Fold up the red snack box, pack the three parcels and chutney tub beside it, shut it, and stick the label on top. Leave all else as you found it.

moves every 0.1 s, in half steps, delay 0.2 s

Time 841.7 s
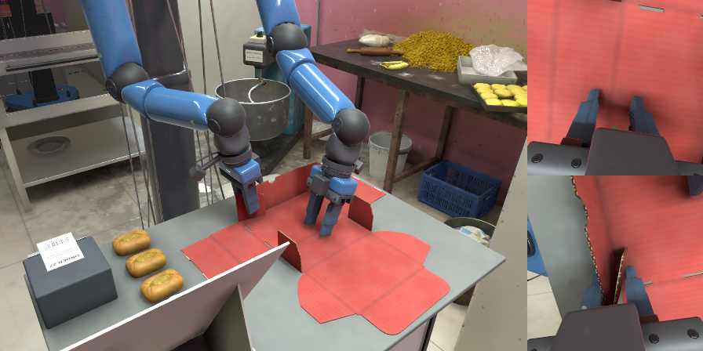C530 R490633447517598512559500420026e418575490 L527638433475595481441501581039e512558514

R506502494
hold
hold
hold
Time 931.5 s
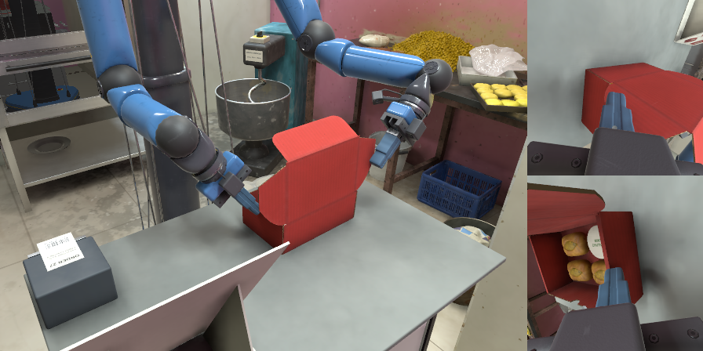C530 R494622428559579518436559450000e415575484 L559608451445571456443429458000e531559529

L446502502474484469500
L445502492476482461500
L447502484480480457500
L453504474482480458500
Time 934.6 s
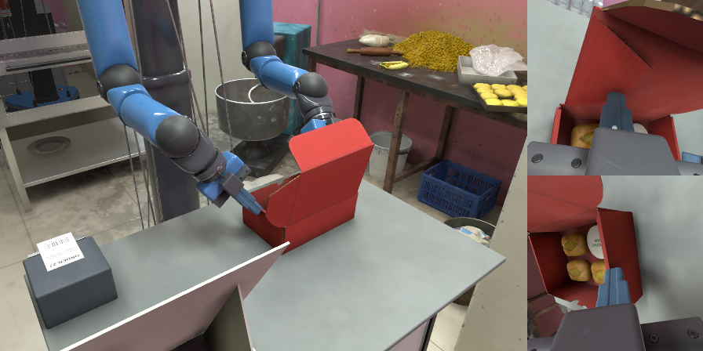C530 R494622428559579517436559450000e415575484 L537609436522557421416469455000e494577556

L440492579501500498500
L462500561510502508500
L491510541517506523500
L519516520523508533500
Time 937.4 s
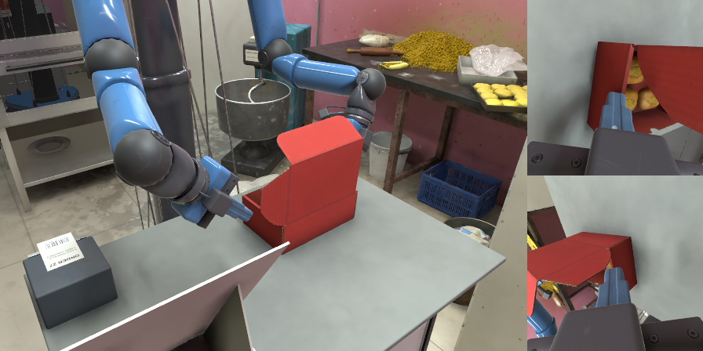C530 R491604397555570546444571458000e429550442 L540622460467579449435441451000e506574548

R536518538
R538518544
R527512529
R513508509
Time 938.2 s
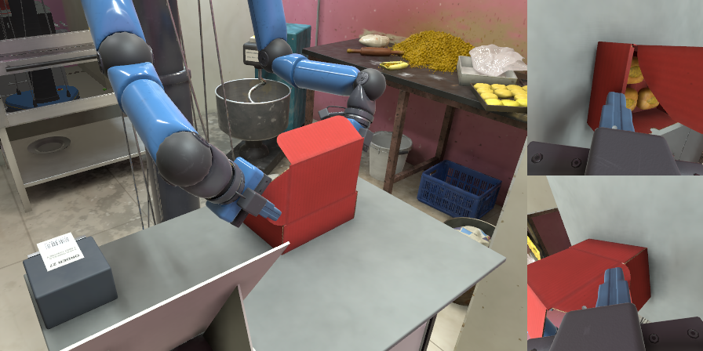C530 R502607403554571545443571458000e434550444 L540622460467579449435441452000e506574548

R505502496
R507504495
R507506495
hold
hold
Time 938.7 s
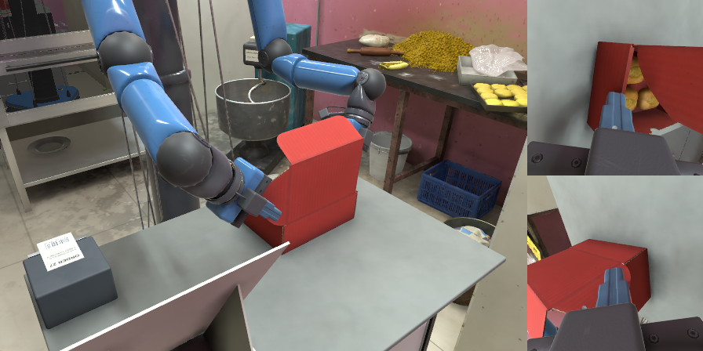C530 R503607402554571545443571458000e434549444 L540622460467579449435441451000e506574548

R489506512496504495500
R474510531491506491500
R470512545484508487500
R480508548479512484500
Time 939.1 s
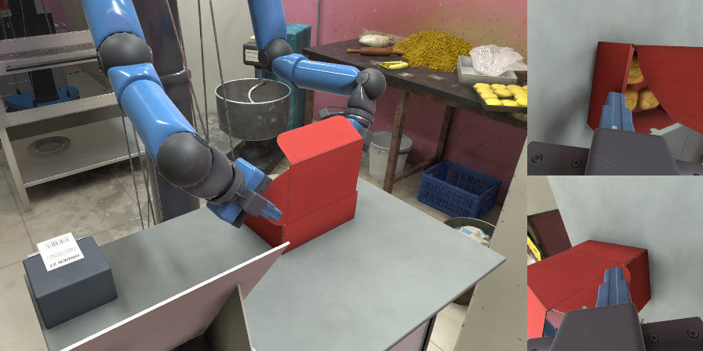C530 R502607403556570544444571458000e433552447 L540622460467579449435441452000e506574548

R496506553471514482500
R512504552464516482500
R523504549459520487500
R529504546455522491500
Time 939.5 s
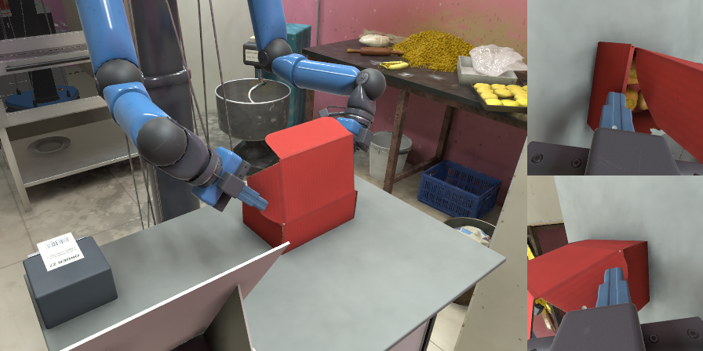C530 R497609414567570527448569450000e421569468 L540622460467579449435441451000e506574548

R538504539454520493500
R545506530456520494500
R554508514459518496500
R562506500463516498500
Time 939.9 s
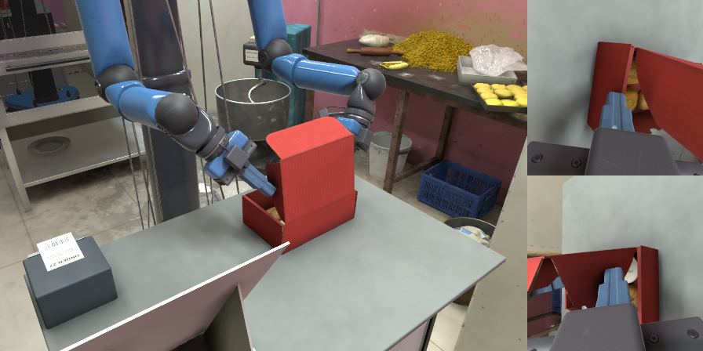C530 R502609424573568492444554438000e411576491 L540622460467579449435441451000e506574548

R565504486466514500500
R563502478472512501500
R542502482484506500500
R516502491
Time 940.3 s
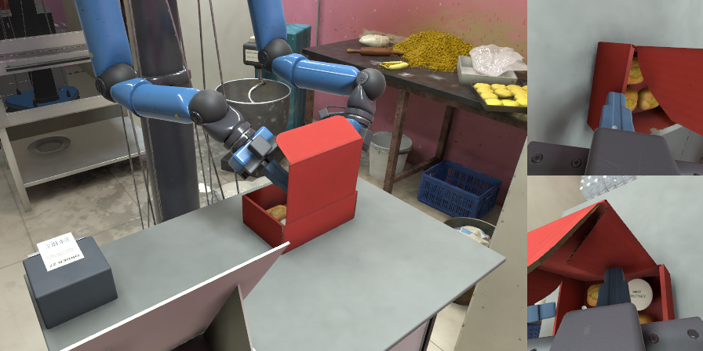C530 R514609425572560464436536432000e411577496 L540622460467579449435442451000e506574548

hold
hold
hold
hold
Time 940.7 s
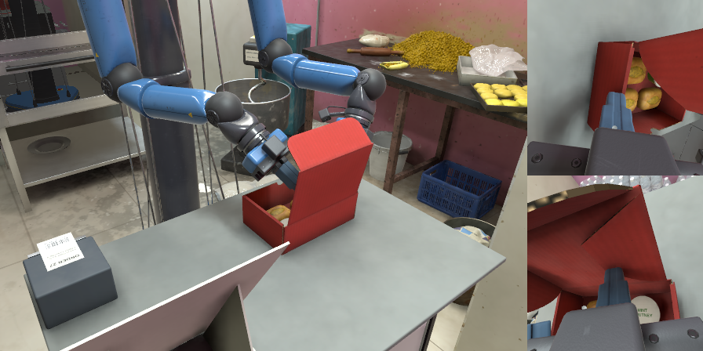C530 R519609423570557458434531431000e414576494 L540622460467579449435441451000e506574548

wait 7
R465502531504498500500
R427498567507498499500
R418494587503500499500
R424488584496502500500
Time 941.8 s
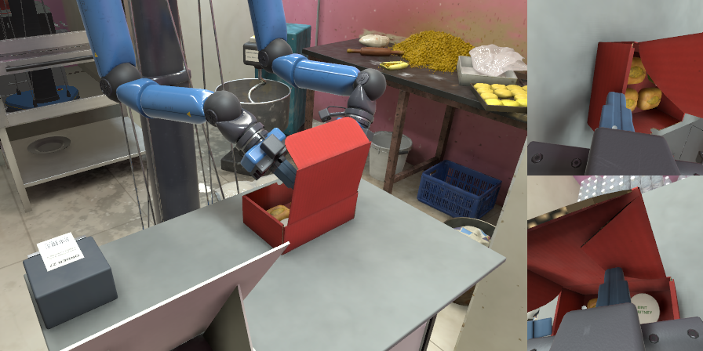C530 R518609424571557459434531431000e410577496 L540622460467579448435441451000e506574548

R416482531
R413478472500502500500
R427480446515508502500
R449484447530514503516
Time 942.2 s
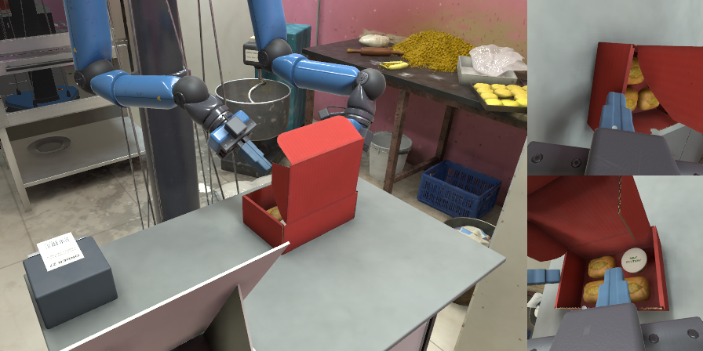C530 R497606441571557458434531431000e391576510 L540622460467579448435442451000e506574548

R477488460541518504500
R497494473548520504525
R506498481551522503500
R508498482553522504534
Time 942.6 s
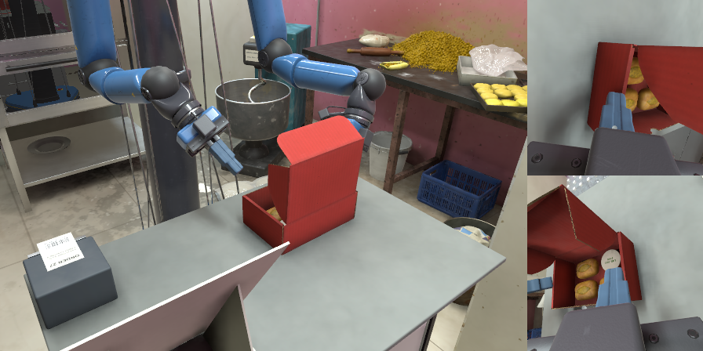C530 R485602431567566464428543445000e395576511 L540622460467579448435442451000e506574548

R507496483553522504500
R507496483553522504522
R507496483553522504500
R507496483550522505509
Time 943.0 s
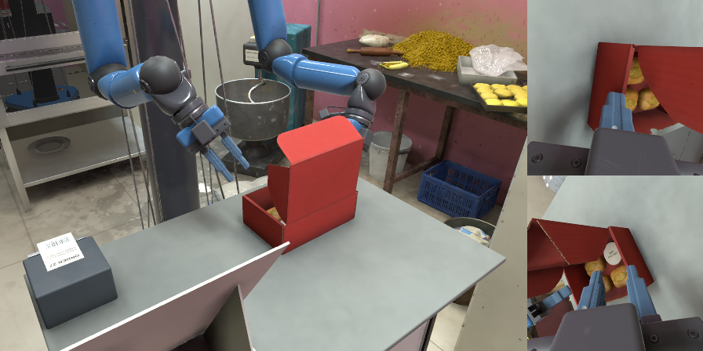C530 R486601428561577482421557478034e405577500 L540622460467579448435441451000e506574548

R508494482550522505500
R510492482553522504509
R509492484553522504500
R509492484551520503510
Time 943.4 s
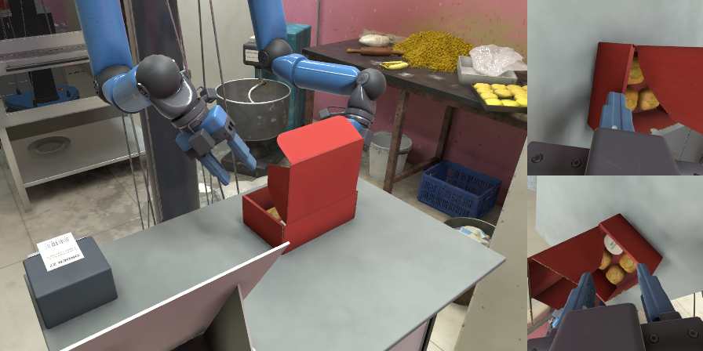C530 R487600425558582501419558510053e413575487 L540622460467579448435441451000e506574548

R510492482551520503500
R510490482551522503509
R511490483551522503500
R511490483551522503509
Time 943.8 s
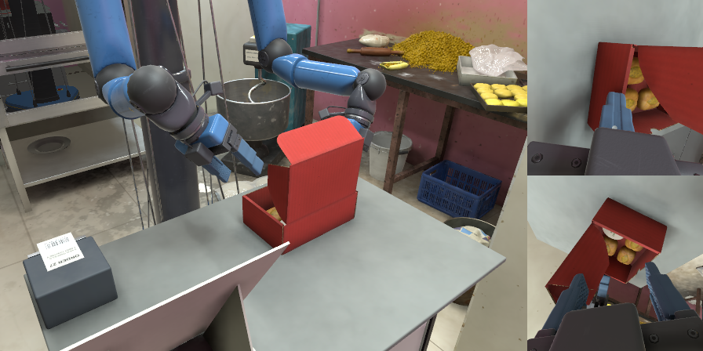C530 R488597422559577526423543548072e418572474 L540622460467579448435441451000e506574548

R512488482551522503500
R515488481549520502504
R536496485537516502500
R550504491526512503500
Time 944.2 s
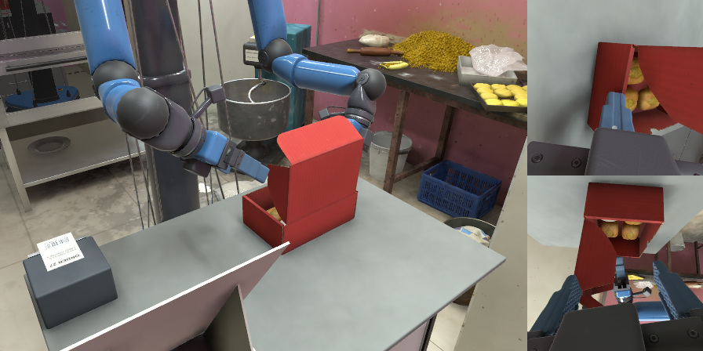C530 R490594419563564544433517572090e420567465 L540622460467579448435441451000e506574548

R539504496513506501500
hold
R504502497
hold
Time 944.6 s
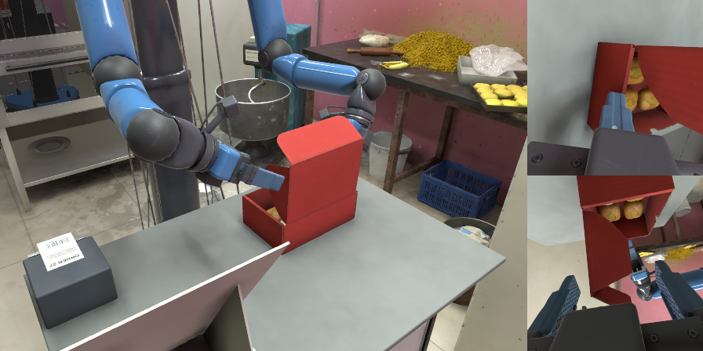C530 R497594417567554551440500580094e424564459 L540622460467579449435441451000e506574548

hold
hold
R527502513
R550500530
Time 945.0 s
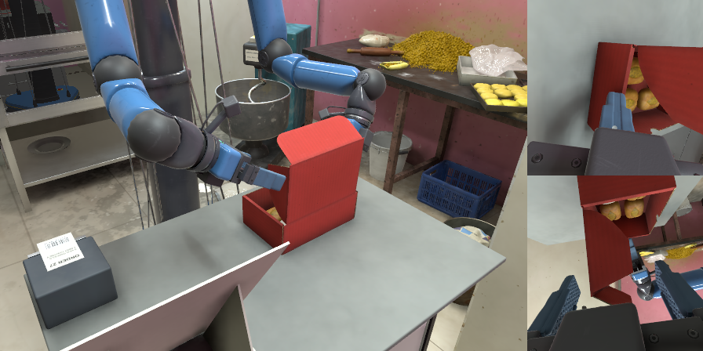C530 R497594417567554551440500580094e424564459 L540622460467579448435441451000e506574548

R557498538
R554500539 L503518499
R551500540501502503500
R540500540
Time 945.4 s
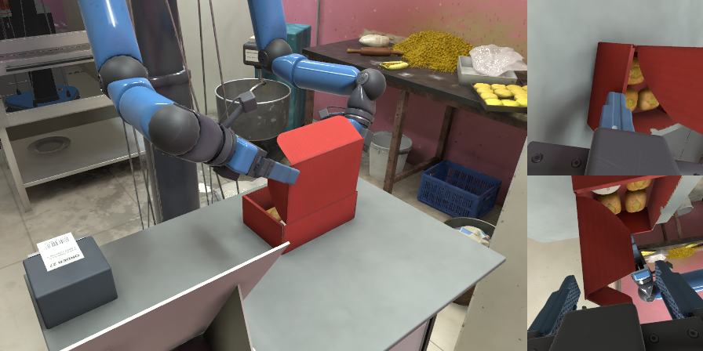C530 R505593423567554551440501580094e426564462 L540622460467579448435441451000e506574548

R509502546503500506500
R479504550505500512500
R467508548507498520500
R468516546509498525500
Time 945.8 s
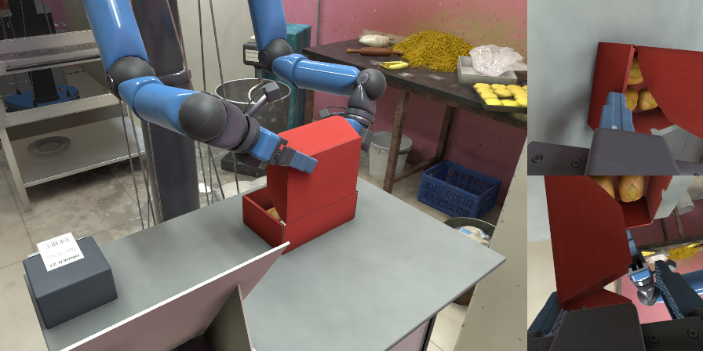C530 R512593433566556551440498580094e428567468 L540622460467579448435441451000e506574548

R469526544509498530500
R471532541510496528500
R485522524508496518500
R496510507
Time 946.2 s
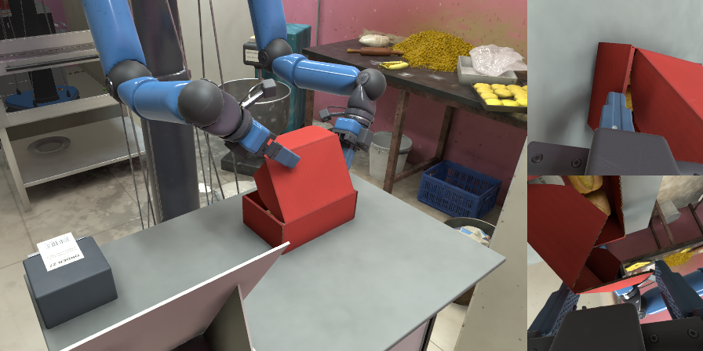C530 R504596444555564554441483579094e424570474 L540622460467579448435441451000e506574548

hold
hold
R504502497500500500462
hold
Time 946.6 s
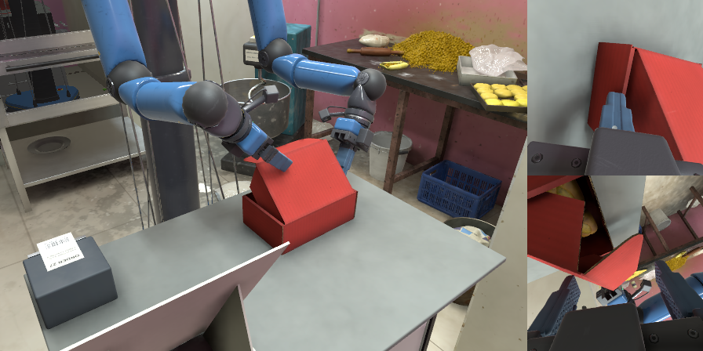C530 R502599447549566557442476578094e424571475 L540622460467579448435441451000e506574548

hold
hold
hold
hold
R503502495498500499500
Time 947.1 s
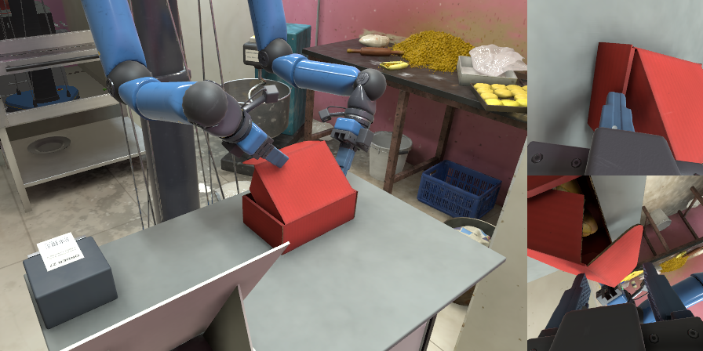C530 R502599447549566557442476578060e424571475 L540622460467579448435441451000e506574548

R504506493488500493500
R507512492477500487500
R508514493474500485500
R508516493472500485500
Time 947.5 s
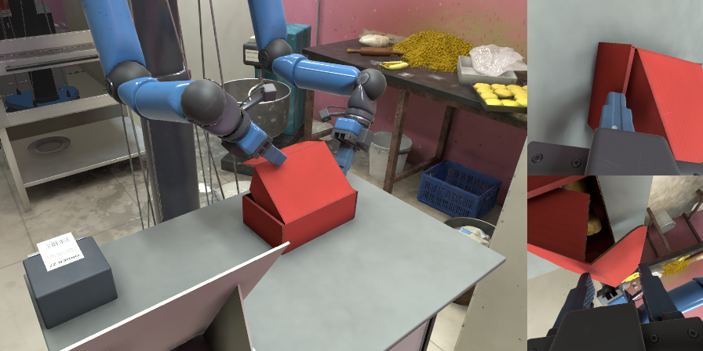C530 R502599447551567554441481579056e423571476 L540622460467579448435441451000e506574548

R508520490471500482500
R508524490474500481500
R509526487481500485500
R512528486487500491500
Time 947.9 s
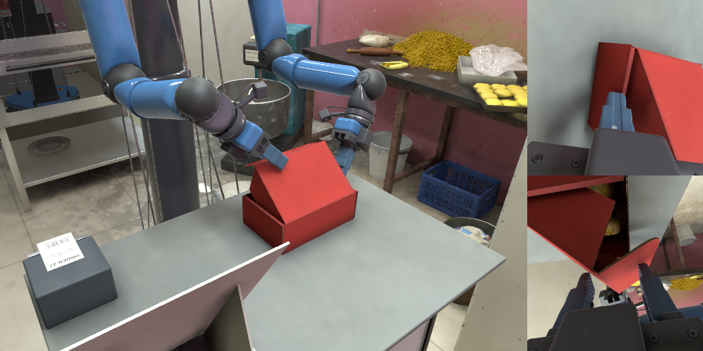C530 R503602446559570539440506580056e419574483 L540622460467579448435441451000e506574548

R513528484491500495500
R512526486495500497500
R508526490490500492500
R504526497486500488500
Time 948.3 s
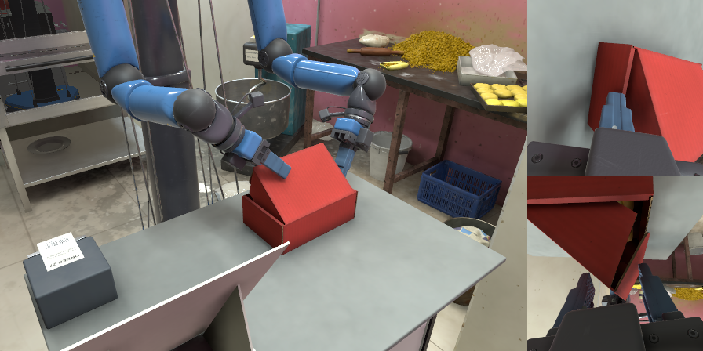C530 R505608444565569531441520578056e416575486 L540622460467579448435442451000e506574548

R497526505481502485500
R494520506479502484500
R498512504487500491500
hold
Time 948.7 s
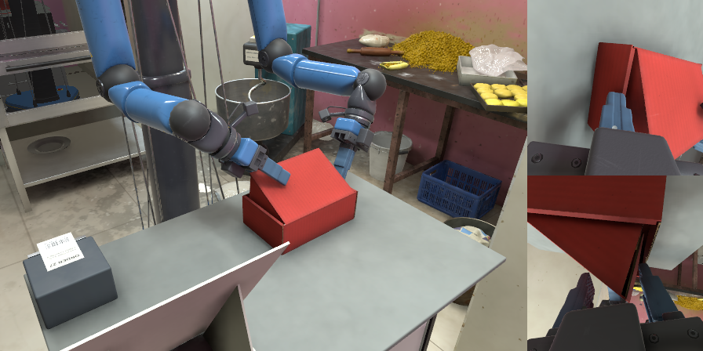C530 R505613444572566523444535575057e413576490 L540622460467579448435441451000e506574548

hold
R504502497513500509500 L514498508
R503502499524500518500 L530476516507500495500
R503502499527500522500 L540456515515502490500
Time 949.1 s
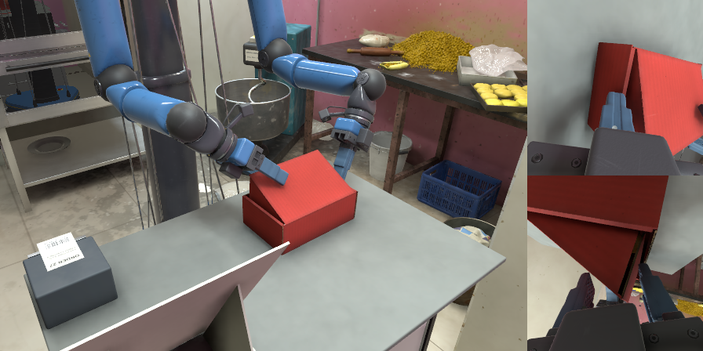C530 R504614444573565520445539573056e410577493 L540622460467579448435442451000e506574548

R500504500527500522500 L539450512522504485513
R499508502529500523500 L532456504526506482500
R498514504529500523500 L524466497528506483520
R499522502527500522500 L521472495528506483500
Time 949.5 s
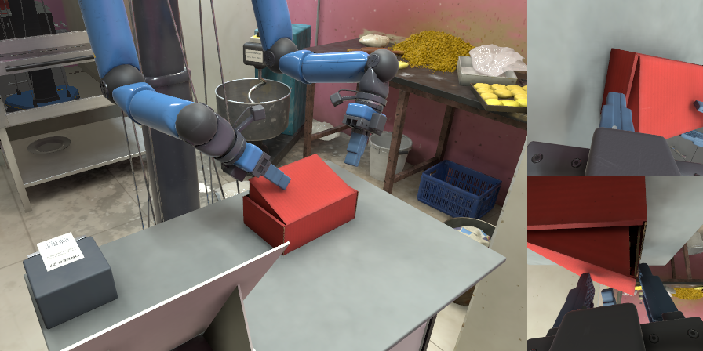C530 R505614444562570535441513579056e416575486 L549614463473587459430454446000e509573545

R500528500524500518500 L519476495527506485500
R501518498515500510500 L513484498516502491500
R500506500504500505500
hold
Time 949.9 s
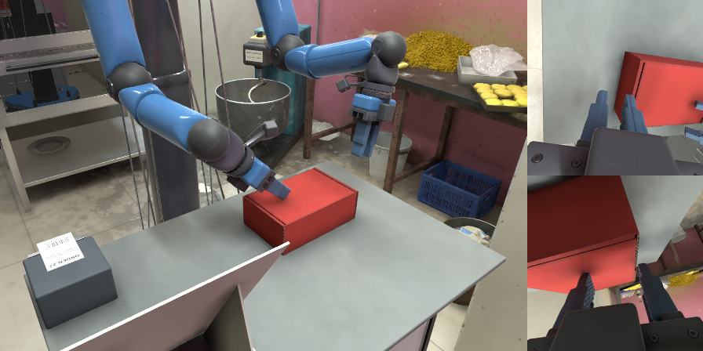C530 R505619445553570549440489580056e423572478 L553608462483596478423473442020e514569536

hold
hold
hold
hold
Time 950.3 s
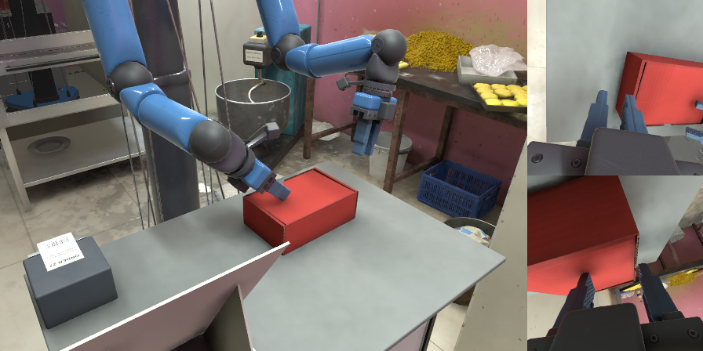C530 R505619445552570549440488580056e423571477 L553607462483596479423474442020e514569535

hold
hold
L499498502
hold
hold
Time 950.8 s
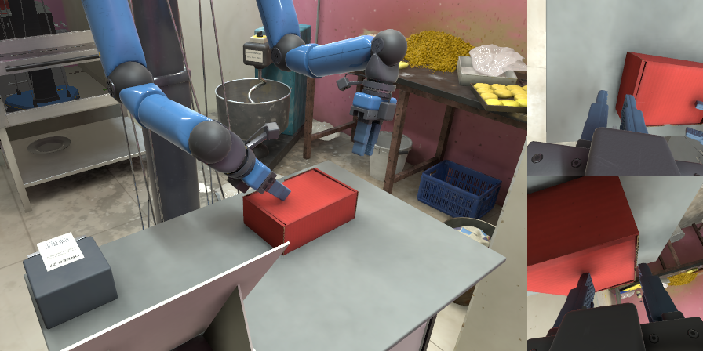C530 R505619445552570549440488579056e423571477 L553607462483596479423474442020e514569535

hold
R492472498500500500500
R481444494497500496500
R451448482490502485497
R415468471484504475500
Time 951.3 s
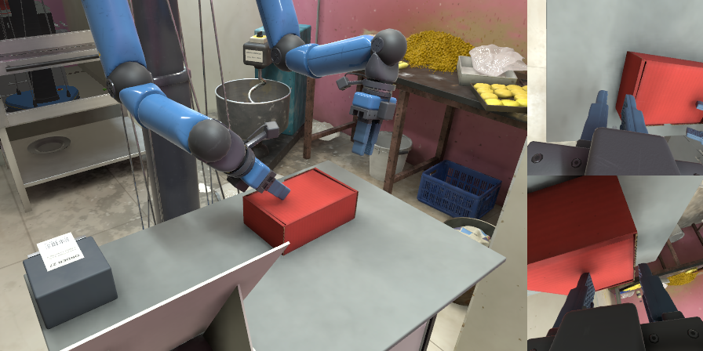C530 R504618445552570549440488579056e423572477 L553607462483596479423474442020e514569536

R397486468480504471500
R393498466478504470496
R391504465476504469500
R392504463475504470500
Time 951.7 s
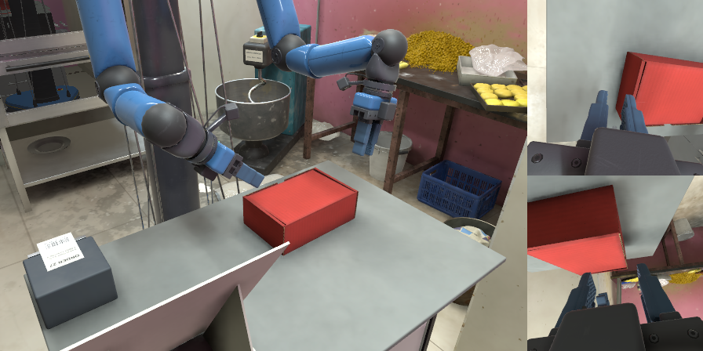C530 R488609439564566540442506581053e412575485 L553607462483596479423474442020e514569536

R395506463471506475500
R393506462465510476497
R391504462462512477500
R391504462461514479500
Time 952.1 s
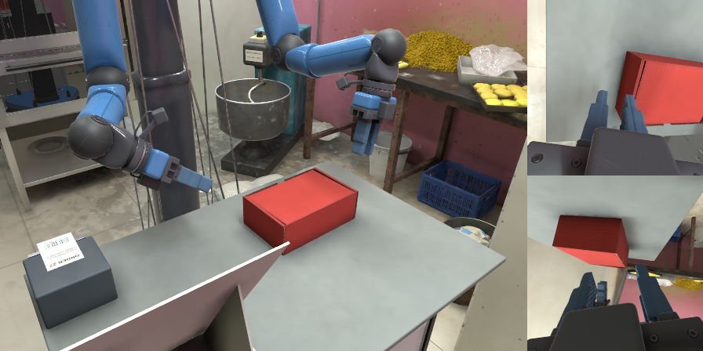C530 R464610431578557526450534579050e404577495 L553607462483596479423474442020e514569536

R392506461461514480500
R390506460459514484496
R389504457456518489500
R389504457455520495500
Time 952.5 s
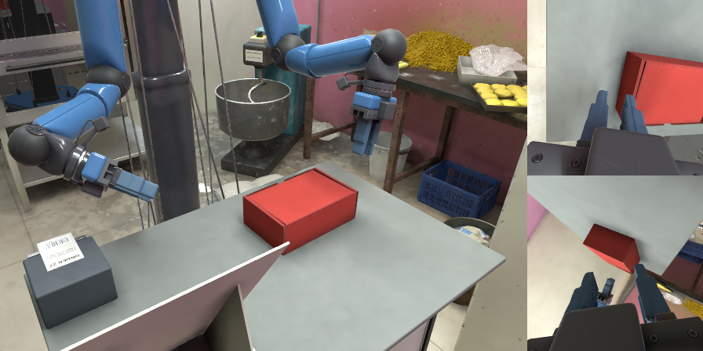C530 R440611423588547502465563570047e403577500 L553607462483596479423474442020e514569536

R388504459453522499500
R388504459453522499497
R393506462455522498500
R405512466459520500500
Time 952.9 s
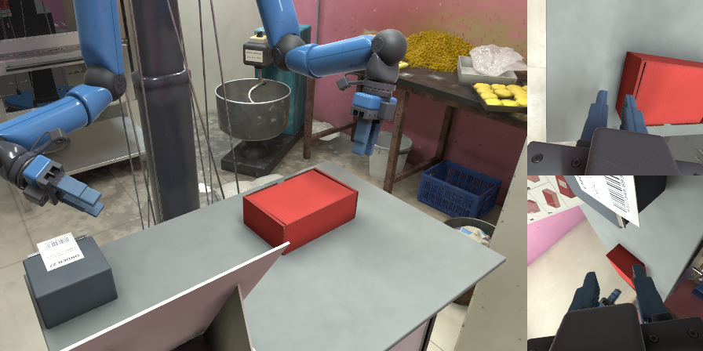C530 R416612414589538475478584549043e401577498 L553607462483596479423474442020e514569536

R433528477470514500500
R460538485484508500500
R483526493492504502500
hold
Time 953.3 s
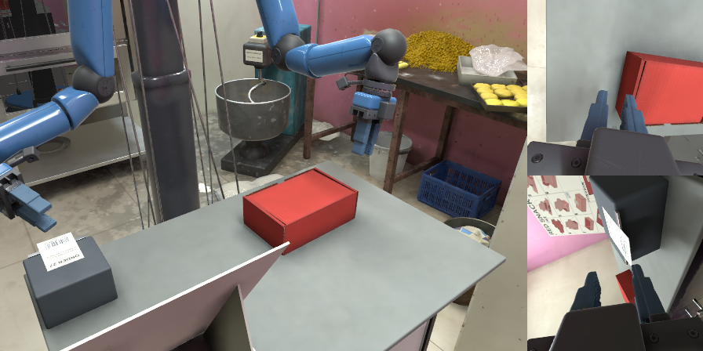C530 R396615407585526454484596525040e396577493 L553607462483596479423474442020e514569536

R500500500
hold
hold
hold
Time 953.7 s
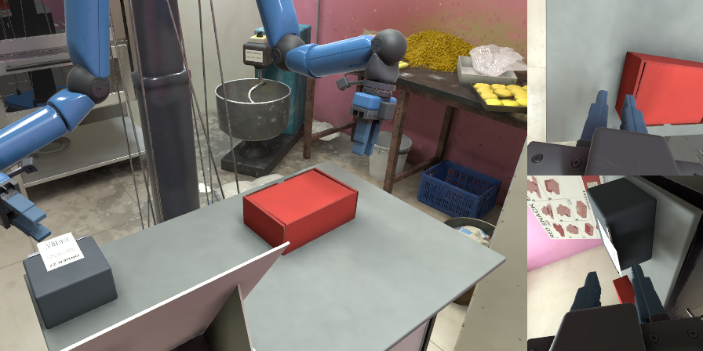C530 R394618406584525452484596522040e394576492 L553607462483596479423474442020e514569536

R497500501
R495498502
hold
hold
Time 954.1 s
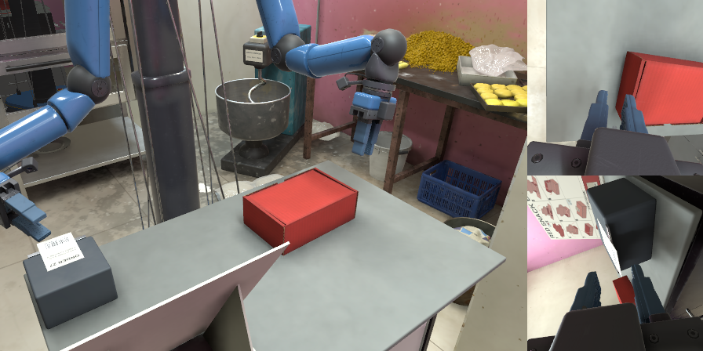C530 R394618406584525452484596522040e394576492 L553607462483596479423474442020e514569536

hold
R516504493500500500495
R530510482501502498490
R537514479
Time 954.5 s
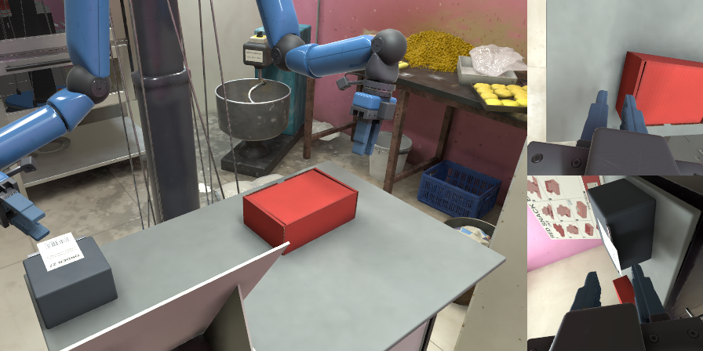C530 R394618406584525452484596522040e394576492 L553607462483596479423474442020e514569536

R533512482500500500500
R519506490
R506502497
hold
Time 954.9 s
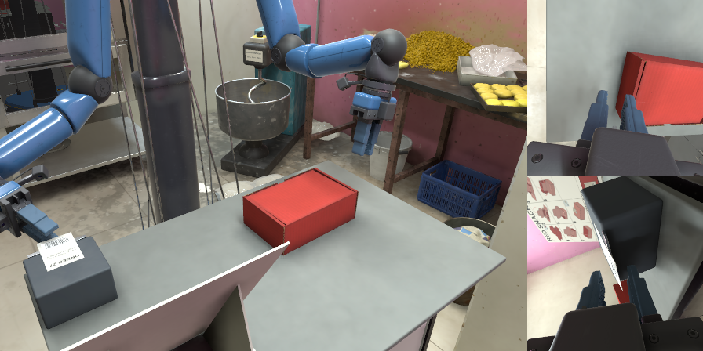C530 R401621402584525451484596522030e395576491 L553607462483596479423474442020e514569536

R499500502500500500470
hold
L500500500
hold
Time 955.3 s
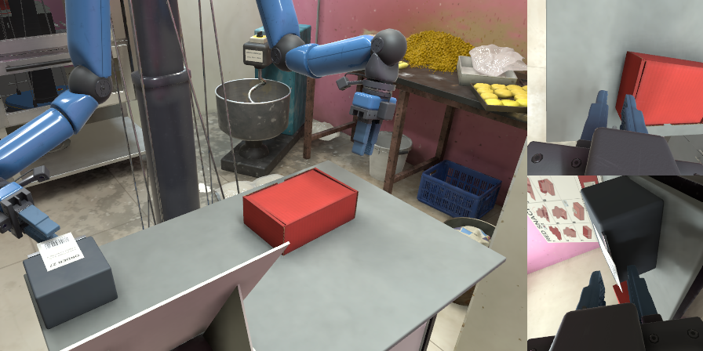C530 R401621402584525451484596522030e395576491 L553607462483596479423474442020e514569536

hold
hold
hold
hold
